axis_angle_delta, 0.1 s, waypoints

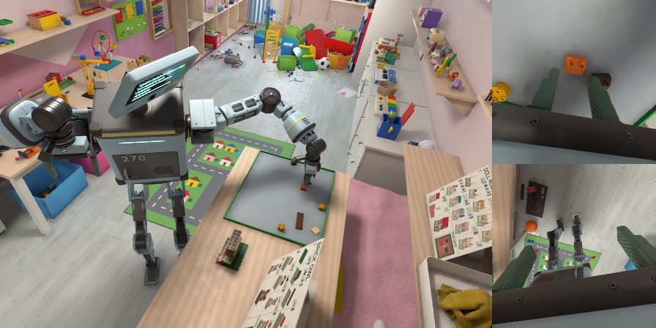R 400 -164 426, 0 0 -100, 0 -100 0, 110. L 159 745 68, -1 0 -100, -95 30 1, 40. Base. Camera 1150 167 1081, -73 19 -65, 19 98 8

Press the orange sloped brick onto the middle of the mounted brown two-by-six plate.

right position: 0.0 0.0 0.0; rotation: -0.35 0.94 0.02 0.2
left position: -0.1 -0.1 -2.1; rotation: 0.61 -0.37 0.70 0.3
base: 0.0 0.0 0.0
